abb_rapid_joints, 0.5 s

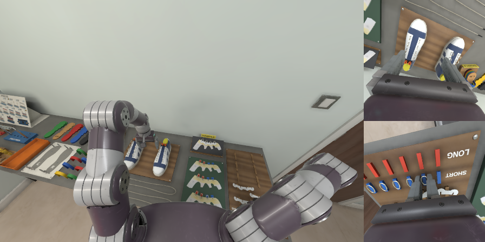R joints 62 56 23 120 -1 -20 -51, 173 -397 17, 0 0 -100, 18 98 0, 17. L joints 4 26 15 101 0 38 -4, 455 213 251, 0 0 -100, 0 100 0, 94. Torso joints 810. Base. Camera 24 0 882, 72 2 -69, 2 -100 0
T_ROB_R: MoveAbsJ [61.9,56.4,23.1,120.3,-0.7,-19.7,-51.1], vmax, fine, tool0;
T_ROB_R: g_MoveTo 16.6;
T_ROB_L: MoveAbsJ [3.7,26.1,14.5,101.0,0.0,38.4,-3.8], vmax, fine, tool0;
T_ROB_L: g_MoveTo 94.0;
Set_torso [809.8];
Set_base [0.0,0.0,0.0];

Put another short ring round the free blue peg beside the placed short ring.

T_ROB_R: MoveAbsJ [61.5,53.5,22.9,122.7,-0.7,-19.1,-50.7], vmax, fine, tool0;
T_ROB_R: g_MoveTo 14.8;
Set_base [0.1,0.1,0.0];
